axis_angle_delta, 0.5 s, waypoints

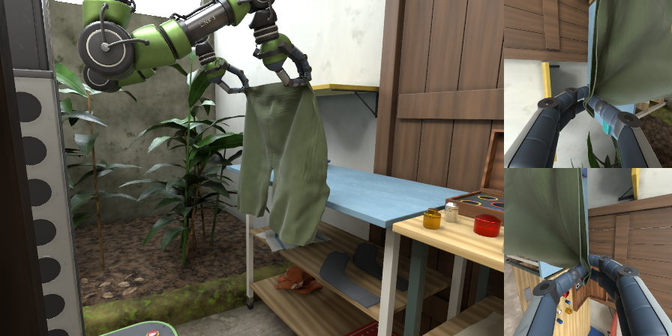R 510 -264 1164, 86 12 -50, 49 7 87, 0, tips 0 -7 146, 12 6 147, -12 4 147. L 511 74 1164, 86 -12 -50, -49 7 -87, 0, tips 0 6 147, 12 -6 148, -12 -7 148. Base. Camera -25 -926 1073, 49 86 -18, 87 -50 0

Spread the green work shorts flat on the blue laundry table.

right position: 0.0 0.0 -5.4; thumb: 0.0 2.7 -1.6; index: 0.0 -2.1 -1.1; middle: 0.0 -2.2 -1.2
left position: -0.1 0.0 -5.4; rotation: 0.70 -0.71 0.05 0.1; thumb: 0.0 -3.0 -1.8; index: 0.0 2.2 -1.2; middle: 0.0 2.2 -1.2
base: 0.0 0.0 0.0
